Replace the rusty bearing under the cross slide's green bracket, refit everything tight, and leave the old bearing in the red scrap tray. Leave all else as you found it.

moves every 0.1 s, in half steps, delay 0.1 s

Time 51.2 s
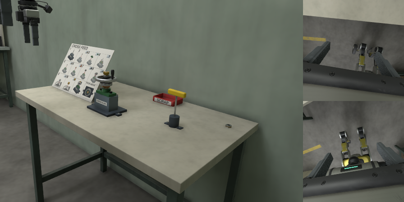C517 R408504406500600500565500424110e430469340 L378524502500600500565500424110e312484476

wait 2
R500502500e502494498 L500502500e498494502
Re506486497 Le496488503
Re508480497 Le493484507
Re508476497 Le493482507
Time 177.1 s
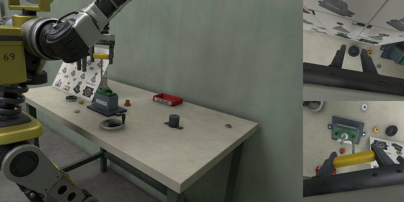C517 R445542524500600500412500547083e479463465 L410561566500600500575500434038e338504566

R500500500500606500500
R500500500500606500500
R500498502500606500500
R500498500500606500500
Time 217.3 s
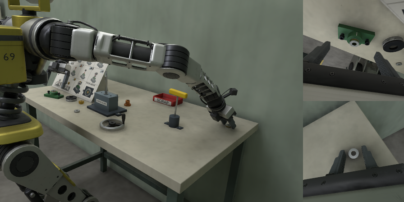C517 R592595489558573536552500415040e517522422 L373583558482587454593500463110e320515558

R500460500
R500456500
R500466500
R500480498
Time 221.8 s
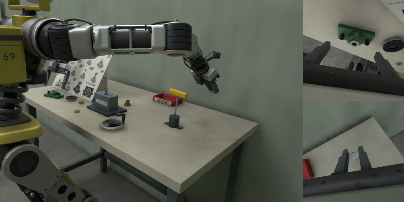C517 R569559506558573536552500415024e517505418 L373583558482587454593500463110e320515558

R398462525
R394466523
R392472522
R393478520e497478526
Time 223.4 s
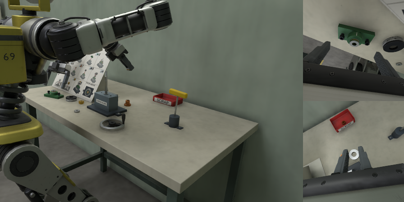C517 R474545518558573535552500415024e501489462 L373583558482587454593500463110e320515558

R394502507e414452572
R413502505e422460555
R441504503e447480536
R468504500
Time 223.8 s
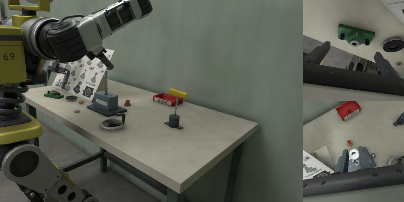C517 R455546519558573535552500415024e485481474 L373583558482587454593500463110e320515558

hold
hold
hold
R500510502
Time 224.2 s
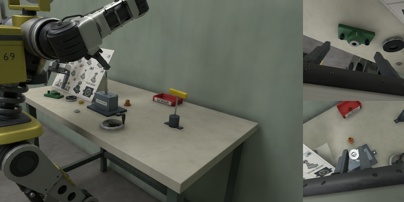C517 R453546519558573535552500415024e484481475 L373583558482587454593500463110e320515558

R498522502
R498534500
R500542500
R500550500
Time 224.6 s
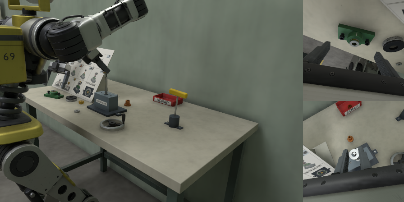C517 R453553519558573535552500415024e484484478 L373583558482587454593500463110e320515558

R500554500
R498556500
R496554499
R496554499
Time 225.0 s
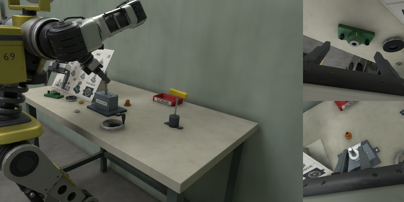C517 R453565519559573535552500414024e482491481 L373583558482587454593500463110e320515558

R496552499
R496542499
R496530499
R496514499
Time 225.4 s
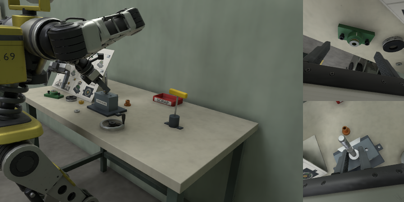C517 R453574519559573535552500415024e481496484 L373583558482587454593500463110e320515558

R496504499
hold
hold
R500500500500500500500
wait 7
R500500500500500500540 L500512500
R500500500500500500540 L500528500
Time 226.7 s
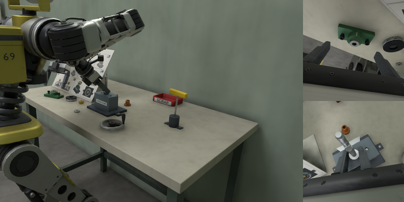C517 R453574519559573536552500415027e481497484 L373584558482587454593500463110e320515558

R500500500500500500540 L498542500
R500500500500500500540 L500548500
L500542500
R500496502 L500528500
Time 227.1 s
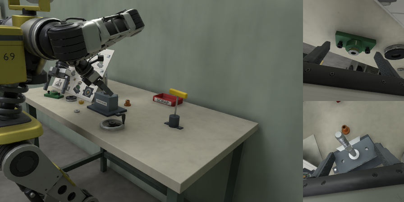C517 R453574519559573536552500415104e481497484 L373593558481587454593500463110e322517560

R501482506498498502500 L500514502
R506462513497498506500
R525442521493494511500
R545428528488492517500
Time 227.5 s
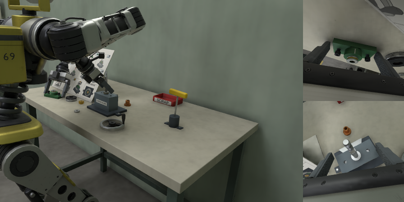C517 R454569521556575535553500415104e485491480 L373596559482587454593500463110e323517560

R568430517487492521500
R583442497487490521500
R592456477488490519500
R593468464488490519500
